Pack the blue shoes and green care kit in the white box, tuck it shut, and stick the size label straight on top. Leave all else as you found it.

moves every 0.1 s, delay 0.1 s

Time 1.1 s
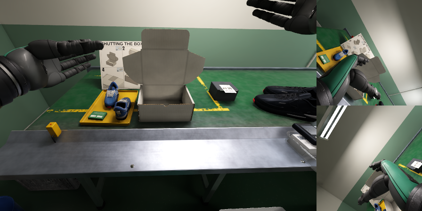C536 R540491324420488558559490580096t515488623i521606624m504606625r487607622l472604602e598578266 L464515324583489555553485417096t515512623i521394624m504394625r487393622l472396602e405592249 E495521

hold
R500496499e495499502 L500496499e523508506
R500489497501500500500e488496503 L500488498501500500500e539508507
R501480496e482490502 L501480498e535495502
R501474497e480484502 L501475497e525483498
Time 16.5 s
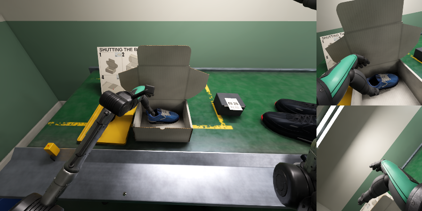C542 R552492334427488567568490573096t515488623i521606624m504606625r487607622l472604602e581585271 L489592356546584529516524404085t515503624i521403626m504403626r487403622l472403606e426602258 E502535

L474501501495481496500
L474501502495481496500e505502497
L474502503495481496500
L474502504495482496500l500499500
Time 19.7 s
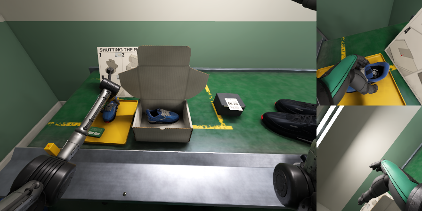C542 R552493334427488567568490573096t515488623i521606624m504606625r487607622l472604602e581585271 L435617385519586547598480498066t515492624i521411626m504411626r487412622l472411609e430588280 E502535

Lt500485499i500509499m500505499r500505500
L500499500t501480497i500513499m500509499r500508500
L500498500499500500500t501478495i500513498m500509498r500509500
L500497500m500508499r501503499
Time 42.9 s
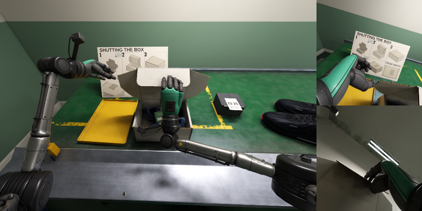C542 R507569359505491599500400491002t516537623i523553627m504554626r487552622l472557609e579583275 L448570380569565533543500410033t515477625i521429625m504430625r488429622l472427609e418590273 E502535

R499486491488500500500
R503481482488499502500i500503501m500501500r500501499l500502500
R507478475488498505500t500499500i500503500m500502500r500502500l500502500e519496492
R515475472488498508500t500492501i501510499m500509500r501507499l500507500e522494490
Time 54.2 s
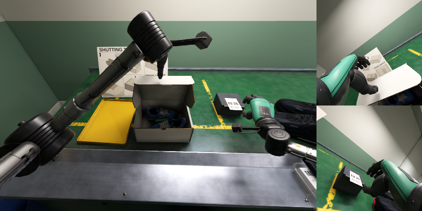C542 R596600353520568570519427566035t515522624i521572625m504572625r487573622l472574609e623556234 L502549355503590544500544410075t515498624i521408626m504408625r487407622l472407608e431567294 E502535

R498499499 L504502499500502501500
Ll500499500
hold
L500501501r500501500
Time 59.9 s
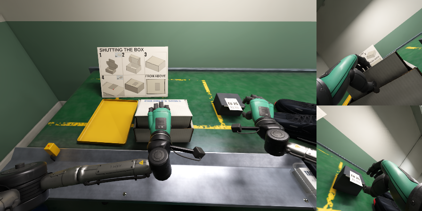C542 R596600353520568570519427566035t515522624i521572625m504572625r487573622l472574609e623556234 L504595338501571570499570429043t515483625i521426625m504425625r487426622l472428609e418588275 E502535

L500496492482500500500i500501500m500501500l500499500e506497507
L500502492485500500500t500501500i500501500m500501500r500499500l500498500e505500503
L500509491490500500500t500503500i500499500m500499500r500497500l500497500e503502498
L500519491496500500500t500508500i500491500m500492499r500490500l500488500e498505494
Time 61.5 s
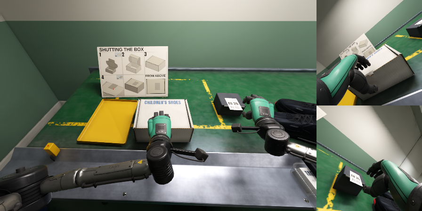C542 R596600353520568570519427566035t515522624i521572625m504572625r487573622l472574609e623556234 L504601329501586550499550414066t515494625i521414625m504413625r487412622l472411609e419590274 E502535

L500470499e506494509
L500481500
L500493500
hold
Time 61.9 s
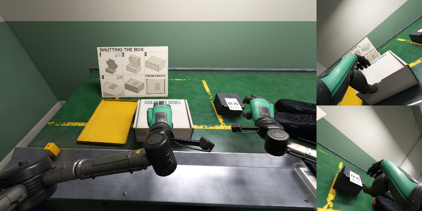C542 R596600353520568570519427566035t515522624i521572625m504572625r487573622l472574609e623556234 L504590328501587550499550413066t515494625i521413625m504413625r487412622l472411609e421588277 E502535

hold
R500509510500499500500t500498500i500502500m500501500r500501500l500502500
R499518520m500502500r500502500
R499520524
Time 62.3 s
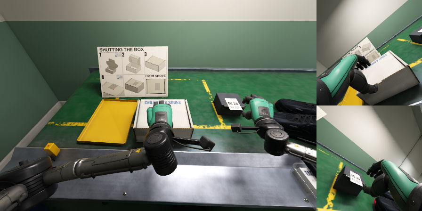C542 R596601355520568570518427566036t515521624i521572625m504572625r487573622l472575609e622558235 L504589328501587550499550413066t515494625i521413625m504413625r487412622l472411609e421587278 E502535

R499516523m499500500r500501500
R500510522r500499500
R501505519t500504500i500498500m500497500r500497500l500498500e492509514
R500500510t500505500i500495500m500495500r500495500l500495500
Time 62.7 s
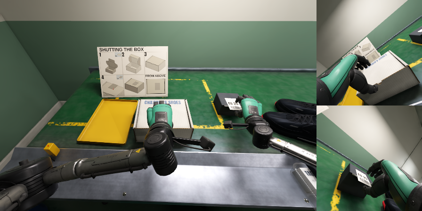C542 R596609365520569570518427566038t515520624i521574625m504573625r487575622l472576609e617567242 L504590328501587550499550413066t515494625i521413625m504413625r487412622l472411609e421587277 E502535

R499497501t500508500i500493500m500492500r500493500l500493500
R499497494t500511500i500489500m500488500r500489500l500489500
R499499492t500511500i500488500m500489500r500488500l500488500
R499499494t500503499i500498499m500499499r500493500l500493500
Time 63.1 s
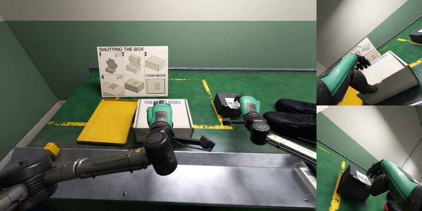C542 R596608366520568570518427566023t515528625i521567625m504565626r487567622l472569609e617567243 L504589328501587550499550413066t515494625i521413625m504413625r487412622l472411609e421587277 E502535

Rt501509498i499495499m500497499r500496500l500495500
Rt500503500i500497500m500498500
Rt500503500i500497500m500497500r500496500l500496500
Rt499497501i500500501r500497500
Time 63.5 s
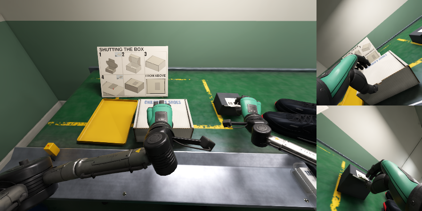C542 R595608365520568570518427566007t516537623i521559625m504559625r487559622l472560609e617566242 L504589328501587550499550413066t515494625i521413625m504413625r487412622l472411609e421587278 E502535

Rt500503500i500496500m500495500r500494500l501494500
Rr500494500
Rt500504500i500494500m500495500
Rt500504500i500495500m500495500r500499499
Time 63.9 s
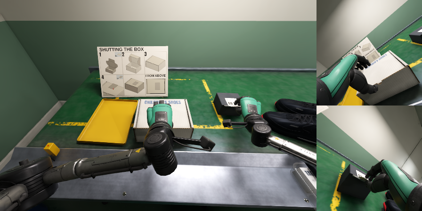C542 R595608365520568570518427566002t515538624i521556625m504555625r487553622l472555610e617566242 L504589328501587550499550413066t515494625i521413625m504413625r487412622l472411609e421587278 E502535

Rt500504499i500498499m500499499r500498499l500498500
Rt501510496i499496497m501498498
Rt502517493i499494496m501497497r501498499
Rt502515494r501498499
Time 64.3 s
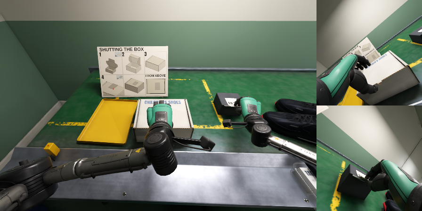C542 R595608365520568570518427566000t515540624i521552625m504553625r487551621l473552610e617566242 L504589328501587550499550413066t515494625i521413625m504413625r487412622l472411609e421587278 E502535

Rm500494498l500499500
Rt501513495i500493498
hold
hold
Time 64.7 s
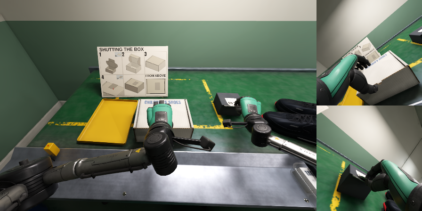C542 R596608365520568570518427566000t516541623i521553624m504554625r488550621l472551610e617566242 L504589328501587550499550413066t515494625i521413625m504413625r487412622l472411609e421587278 E502535

hold
R499490497 L491499507499507502500
R499479495 L482498514499515503500
R499471492 L476497516499518504500
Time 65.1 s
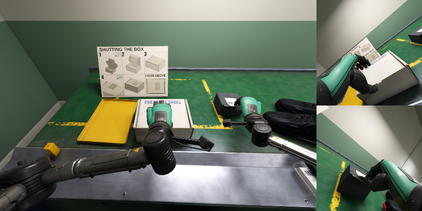C542 R595606364519568570518427566000t516542623i521552625m504553625r488549621l473551610e618564241 L502589330503587549492549413066t515494625i521413625m504413625r487412622l472411609e413585276 E502535

R498469489 L476497515498518504500
R496467485 L478497515498518504500
R493467482501499500500 L479497515498518504500
R482473482502499499500 L478497516499518504500e466469488
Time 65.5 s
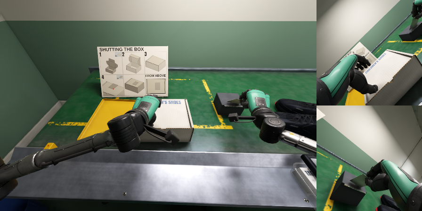C542 R594594360520568570518427566000t516542623i521553625m504553625r488549620l473551610e622558238 L494588336509588546469547417066t515494625i521413625m504413625r487412622l472411609e401577273 E502535

R469481484502499499500 L477498516499518503500
R458487486503499499500 L477499517498518503500
R453491487504498499500e493514512 L477500517498518504500
R451493487504498499500 L478500517499517504500
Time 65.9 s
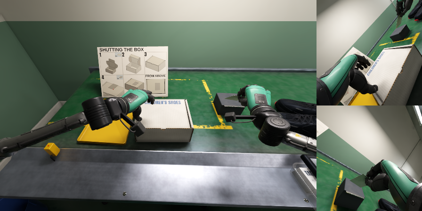C542 R582585353519566573516424564000t516542623i521553625m504553625r488549620l473551610e622557237 L485588343515590541445542428066t515494625i521413625m504413625r487412622l472411609e388565269 E502535

R451493488504498499500 L478500517499517504500
R450496490504498499500 L477501517498517504500
R450497492504498499500 L476502518498517503500
R450499495504498499500e475529524 L477504518499517503500
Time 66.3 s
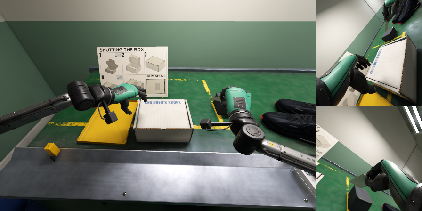C542 R561582349518561577513421559000t516542623i521553625m504553625r488549620l473551610e617567244 L476589350519592535426536444066t515494625i521413625m504413625r487412622l472411609e383556267 E502535

R449500497504498499500e471527525 L478504518499517504500
R449502499503498499500e466527525 L479505517498518505500
R450503501503499499500e463526524 L480505516498518505500
R450505503503499499500e461523523 L480506515498518504500
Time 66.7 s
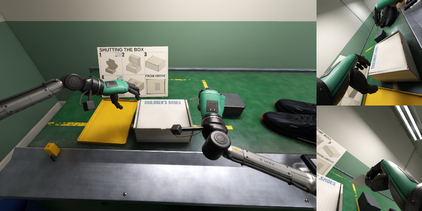C542 R539582347517556581511417555000t516542623i521553625m504553625r488549620l473551610e604579254 L467590357521594527412531464066t515494625i521413625m504413625r487412622l472411609e385554270 E502535

R449505504503498499500e459519521 L480505516499518504500
R448506504503498499500e458516519 L480505516499518505500
R452506503503498499500e460513517 L481505515499517505500
R470503502e475507510 L488503509499510503500
